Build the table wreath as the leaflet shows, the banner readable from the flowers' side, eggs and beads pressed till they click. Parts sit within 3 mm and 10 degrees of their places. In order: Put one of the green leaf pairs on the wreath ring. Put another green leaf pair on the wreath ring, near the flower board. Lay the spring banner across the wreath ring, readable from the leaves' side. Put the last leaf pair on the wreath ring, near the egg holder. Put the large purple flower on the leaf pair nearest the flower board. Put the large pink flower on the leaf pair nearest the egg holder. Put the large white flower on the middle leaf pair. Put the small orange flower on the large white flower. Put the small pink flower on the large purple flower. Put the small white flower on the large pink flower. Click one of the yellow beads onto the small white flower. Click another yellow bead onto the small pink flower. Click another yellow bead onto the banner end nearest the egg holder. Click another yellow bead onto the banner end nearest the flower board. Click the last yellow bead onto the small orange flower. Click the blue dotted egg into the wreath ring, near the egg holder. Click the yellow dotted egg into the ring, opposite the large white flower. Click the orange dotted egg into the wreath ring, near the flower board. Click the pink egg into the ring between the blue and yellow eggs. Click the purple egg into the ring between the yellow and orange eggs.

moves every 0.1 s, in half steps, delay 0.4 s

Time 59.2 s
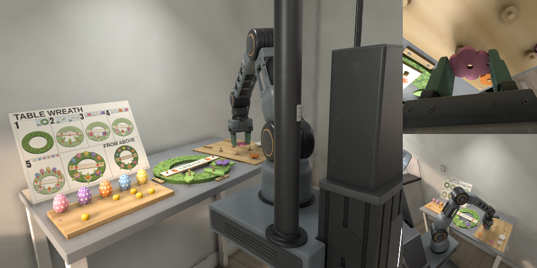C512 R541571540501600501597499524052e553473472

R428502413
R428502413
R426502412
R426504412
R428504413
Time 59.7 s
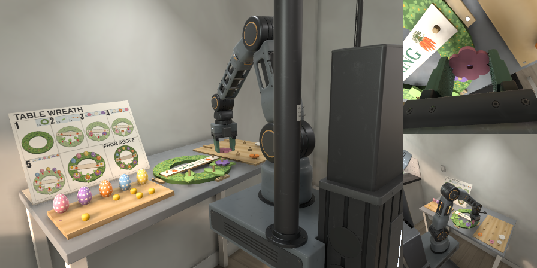C512 R521571517501600501597499524052e550468458

R428506410
R429506415
R440506427
R454504446
R474502470
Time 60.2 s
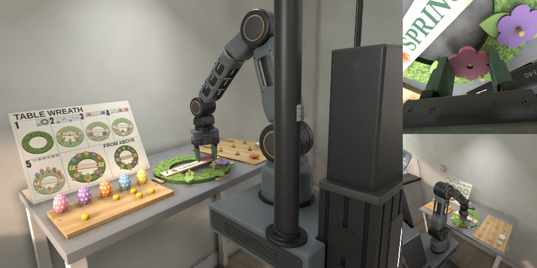C512 R500572491501600501597499524052e546466448

hold
hold
hold
R501506501500498500500
R501512501
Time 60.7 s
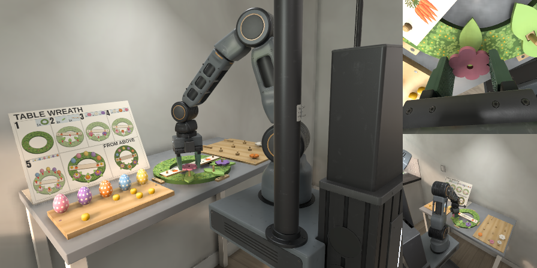C512 R488573477501600501597499524052e543467446

R501520501500498500500
R501526501
R499528501
R500524500
R500514500
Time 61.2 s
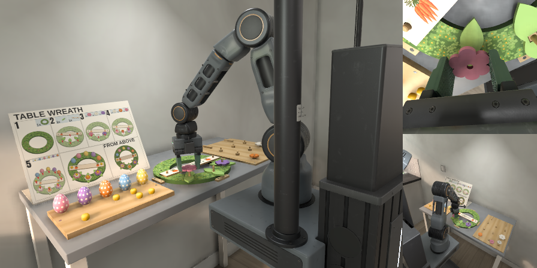C512 R488574477500600500597500525052e542467447

hold
hold
R500502500500500500510
hold
hold
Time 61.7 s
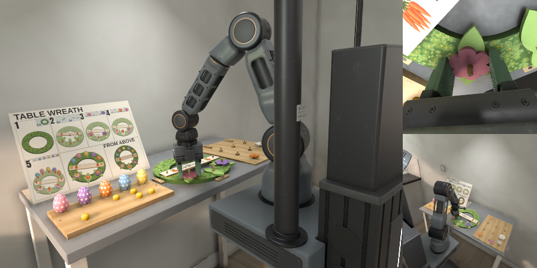C512 R489580477500600500597500525052e538468449

hold
hold
hold
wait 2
R500474500
R504452507
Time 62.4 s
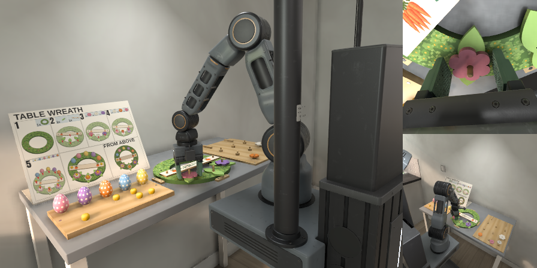C512 R489580477500600500597500525062e538468449

R529454533
R554472565
R569486581
R573492585
R573496585
R573498585
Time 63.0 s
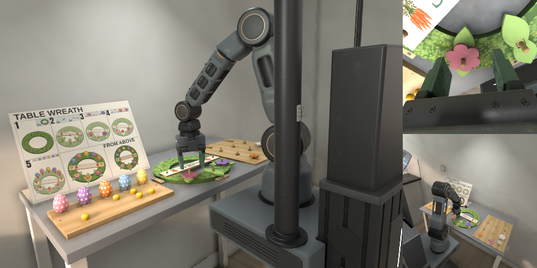C512 R493572482500600500597500525062e544466447

R573500585
R573502585501502499500
R573502585
R575502584
R576502585
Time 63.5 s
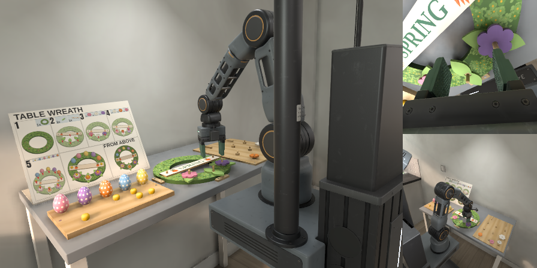C512 R512570504500600500597500525062e549466451

R575504587
R573504585
R573504585
R573504585
R572504584
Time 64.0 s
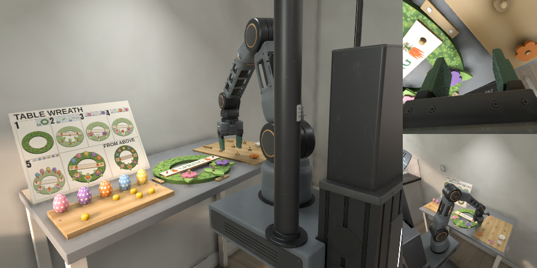C512 R532571527500600500597500524062e551469462

R572504584
R573506583501502499500
R573506583
R569504581
R560504570
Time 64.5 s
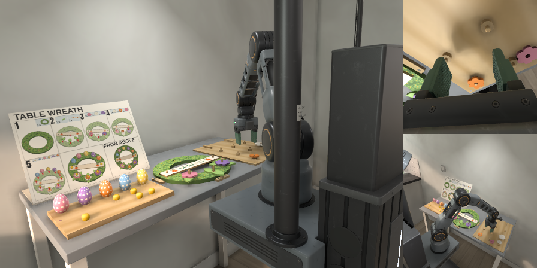C512 R551571549500600500597500524062e556475477

R547504552
R525502529
hold
R500502500500500500500
hold
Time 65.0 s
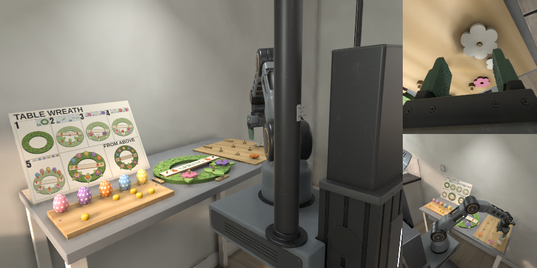C512 R569572570500600500597500524062e563487492

R500504500
R499518501
R499532501
R500536500
R500532500
